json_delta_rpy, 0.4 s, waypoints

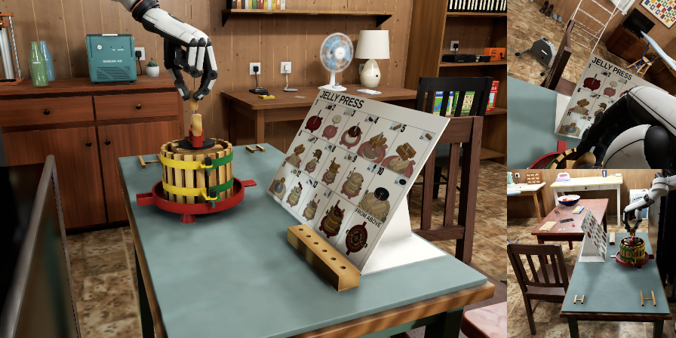R 692 -15 276, 4 -3 -100, 84 -54 5, 9, tips 21 52 176, 35 82 179, 8 81 177, -15 62 79, -32 60 71. Base. Camera 354 -974 414, 44 84 -31, 89 -46 0

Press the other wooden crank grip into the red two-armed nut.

{"arm": {"position": {"x": -0.3, "y": -2.2, "z": 0.1}, "grip": 0.00, "thumb": {"thumb_x": 3.0, "thumb_y": 22.4, "thumb_z": -8.1}, "index": {"index_x": -3.7, "index_y": -15.8, "index_z": -6.0}, "middle": {"middle_x": -0.2, "middle_y": -8.3, "middle_z": -4.0}, "ring": {"ring_x": 0.5, "ring_y": -0.3, "ring_z": 0.5}, "little": {"little_x": 0.6, "little_y": 0.0, "little_z": -0.2}}, "base": {"forward": -0.1, "left": 0.0, "turn_left": 0.0}}
